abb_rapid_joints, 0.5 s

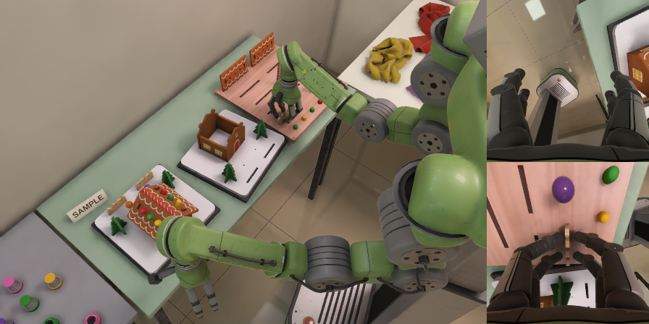R joints 19 -19 68 56 131 133 -52, 460 -329 24, -1 0 -100, -96 29 1, 15, tips 18 -15 146, 18 16 146, -18 16 146, -18 -17 146. L joints 20 -19 86 50 110 160 -133, 460 337 135, 0 0 -100, 74 -67 0, 126, tips 18 74 147, 18 -74 147, -18 -74 147, -18 74 147. Torso joints 727. Base. Camera 236 586 1100, 21 -52 -83, -92 -38 0
T_ROB_R: MoveAbsJ [19.3,-18.6,67.9,55.7,130.8,133.3,-51.7], vmax, fine, tool0;
T_ROB_R: g_MoveTo 15.2;
T_ROB_R: Set_thumb [18.1,-14.9,146.4];
T_ROB_R: Set_index [18.4,16.3,146.1];
T_ROB_R: Set_middle [-18.4,15.7,146.1];
T_ROB_R: Set_ring [-18.4,-17.2,145.9];
T_ROB_L: MoveAbsJ [20.3,-18.6,85.5,50.2,109.5,160.1,-133.2], vmax, fine, tool0;
T_ROB_L: g_MoveTo 126.1;
T_ROB_L: Set_thumb [18.4,74.0,146.6];
T_ROB_L: Set_index [18.4,-74.1,146.5];
T_ROB_L: Set_middle [-18.4,-74.1,146.5];
T_ROB_L: Set_ring [-18.4,74.1,146.5];
Set_torso [727.1];
Set_base [0.0,0.0,0.0];

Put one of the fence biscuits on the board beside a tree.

T_ROB_R: MoveAbsJ [19.3,-18.4,66.9,56.0,131.5,132.3,-51.0], vmax, fine, tool0;
T_ROB_R: g_MoveTo 0.0;
T_ROB_R: Set_thumb [18.1,-6.5,146.4];
T_ROB_R: Set_index [18.4,9.1,146.2];
T_ROB_R: Set_middle [-18.4,8.6,146.2];
T_ROB_R: Set_ring [-18.4,-12.5,145.9];
